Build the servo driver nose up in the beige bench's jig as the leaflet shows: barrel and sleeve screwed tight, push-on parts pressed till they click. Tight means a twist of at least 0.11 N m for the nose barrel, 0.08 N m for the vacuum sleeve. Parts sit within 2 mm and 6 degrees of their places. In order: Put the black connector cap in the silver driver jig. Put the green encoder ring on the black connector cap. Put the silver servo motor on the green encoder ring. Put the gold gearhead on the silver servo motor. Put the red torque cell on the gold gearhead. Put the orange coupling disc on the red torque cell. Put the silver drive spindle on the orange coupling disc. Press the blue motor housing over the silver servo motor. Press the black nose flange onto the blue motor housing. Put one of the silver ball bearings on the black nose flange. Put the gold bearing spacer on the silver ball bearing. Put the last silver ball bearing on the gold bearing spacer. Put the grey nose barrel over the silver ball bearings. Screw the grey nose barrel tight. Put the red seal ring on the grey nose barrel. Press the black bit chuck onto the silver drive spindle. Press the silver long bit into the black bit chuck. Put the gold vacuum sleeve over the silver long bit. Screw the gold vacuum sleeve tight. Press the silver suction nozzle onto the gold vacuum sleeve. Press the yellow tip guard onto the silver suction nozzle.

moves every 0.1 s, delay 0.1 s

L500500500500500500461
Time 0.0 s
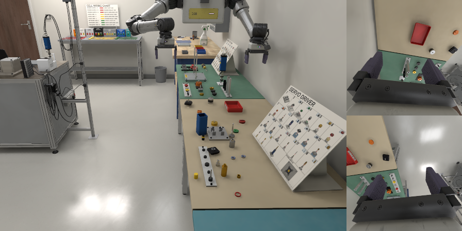C525 R490579610500600500400500496094e439540674 L620585613500600500400500496094e645568685

R503505501500501500500 L495496497499500500500e500497496
R507513503500502500500 L487490493498501500500e501491491
R514525505500504500500 L476482488497501500500e500483483
R520537506500506500500 L466474482496502500500e498474475
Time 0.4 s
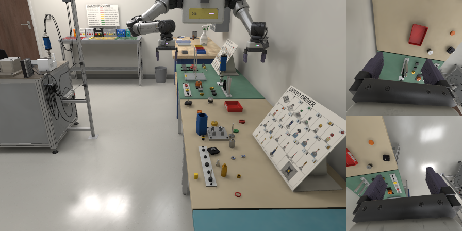C525 R493584611500600500400500500094e441543674 L614581610500600497400500497082e645564681

R524544507500507500500 L460470479495502500500e495469470
R525545508500507500460 L458469478494502500500e492465469
R524545509500507500500 L457469479494502500500e490462470
R524545509499508500500 L458469479494502500500e487460471
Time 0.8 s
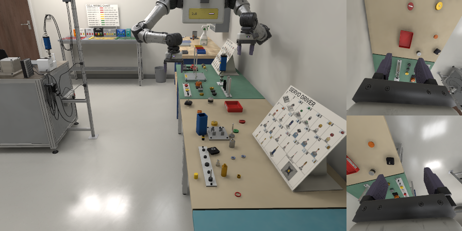C525 R503604615500600501401500510076e449553675 L596568601501599489400501500055e641549668

R525546509499508500500 L458468478494502501500e479465474
R525546508500507500500 L458468478495502501500e470470477
R524544508500507500500 L458469479495502500500
R525545509500507500500 L457469479494502500500
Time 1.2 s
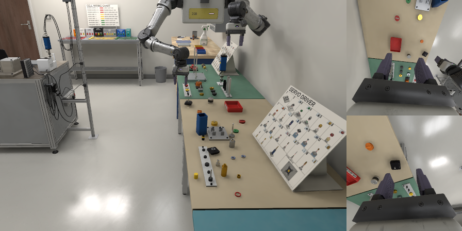C525 R514624618500600500402500522054e460563677 L578554591500598481400501503055e629535658

R523543508499507500500 L458469479494502500500
R522540507499506499500 L458468478494502501500
R517530506500505499500 L458468478494502501500
R511520504500503500500 L458469479494502500500
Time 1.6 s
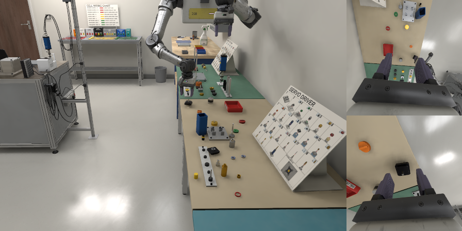C525 R524641622500600500405500531054e471570679 L559540582499596473400501506055e611522652

R505510501 L459470479494502500500
R501503500499501500500 L461472480494502500500
R500500500 L469477485495502500500
R500500501500500500500 L480485490
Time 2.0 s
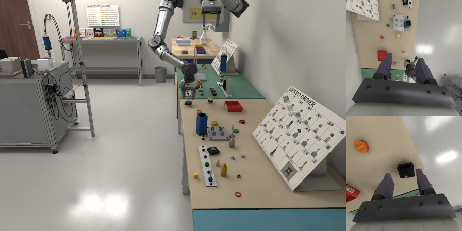C525 R525644622500600500405500533054e473571680 L543528573498594466400501509055e591506652

L491492494498501500500
R500500500
hold
L500501500
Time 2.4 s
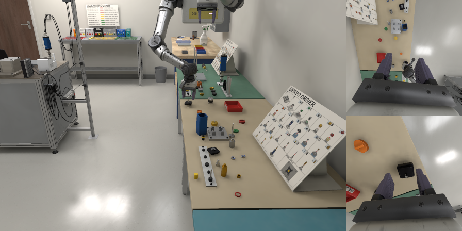C525 R525644622500600500405500532054e473571680 L540526572498593464400502510055e587503653

hold
hold
R500500500500499500500
R500500500498495501500
R500500500496489501500
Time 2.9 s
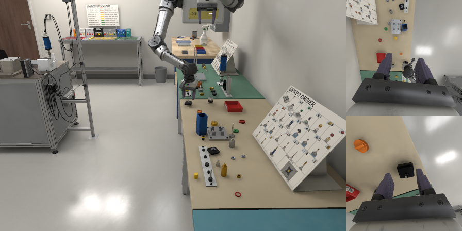C525 R525644622499600499404500529054e473571680 L540526572498593464400502510055e587503653

R499500500495485501500
R499501500495484501500
R500501500494483501500e491496499
R501500500494483500500
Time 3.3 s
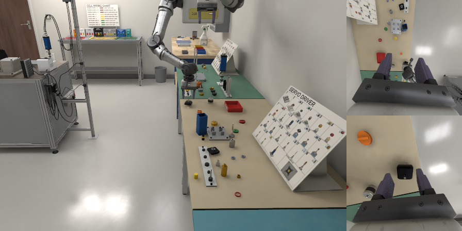C525 R525645622499600490400500505054e470570680 L540527572498593464400502510055e587503653

R500500500494483500500
R500501500494483499500
R500501501494483499500
R500500501494482499500
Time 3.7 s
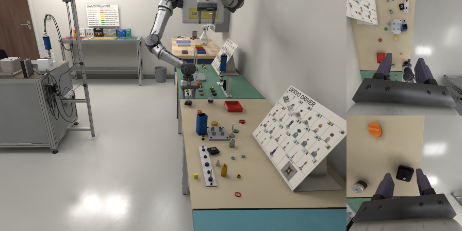C525 R525645622504598482402500479054e466569681 L540527572498593464400502510055e587503653

R501500500494482498500
R501501500494483498500
R501500501495483497500
R501500501495483497500
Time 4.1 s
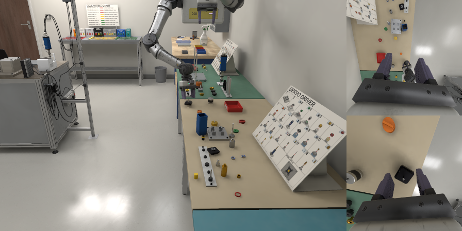C525 R525645623513596475411500454054e461568682 L540527572498593464400502510055e587503653

R501500500495483497500
R502500501495483496500
R501501501495483496500
R501501502496483496500e492492497
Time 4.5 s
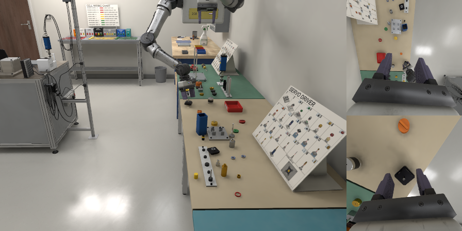C525 R526645623525593473426500432054e457567682 L540527572498593464400502510055e587503653

R502500501496483496500
R501500500496483495500
R501501502497483495500
R501500502497483495500
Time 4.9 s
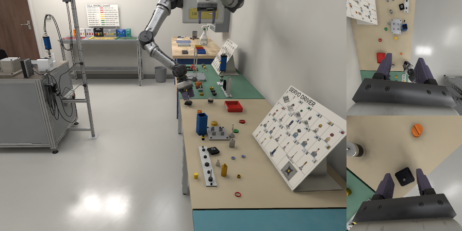C525 R527645624538589476446500416054e455563681 L540527572498593464400502510055e587503653

R502500501497482494500
R501502502498483494500
R501507502498488496500
R501512501499493498500
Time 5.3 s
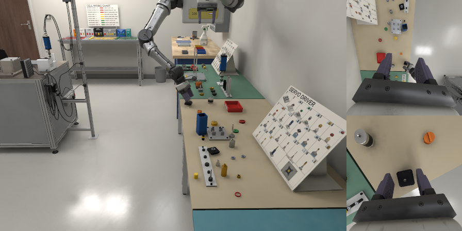C525 R527647624550585483467500405054e455562679 L540526572498593464400502510055e587503653

R501513501
R500510500
R499506500
hold
